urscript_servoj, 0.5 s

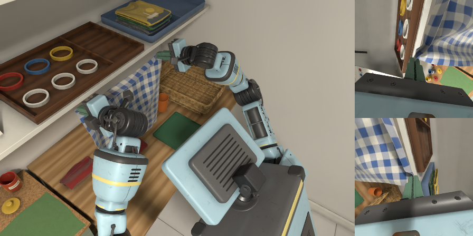R joints 156 35 -69 78 62 -83 -50, 657 -240 1330, 93 1 -37, 37 0 93, 2. L joints 155 22 -68 74 56 -87 -43, 657 142 1331, 93 0 -37, -37 0 -93, 2. Torso joints 301. Base. Camera 172 415 1867, 34 -58 -74, -82 -56 7
servoj([2.7159, 0.6028, -1.2064, 1.3668, 1.0815, -1.4413, -0.8680]) # right
rq_move(251) # right
servoj([2.7133, 0.3768, -1.1906, 1.2950, 0.9798, -1.5106, -0.7516]) # left
rq_move(251) # left
set_torso([0.301])
set_base([0.000, 0.000, 0.0000])

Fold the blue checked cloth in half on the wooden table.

servoj([2.7155, 0.6059, -1.2055, 1.3666, 1.0833, -1.4412, -0.8699]) # right
rq_move(255) # right
servoj([2.7168, 0.3687, -1.1909, 1.2838, 0.9850, -1.5165, -0.7576]) # left
rq_move(253) # left
set_base([0.000, 0.030, -0.0018])
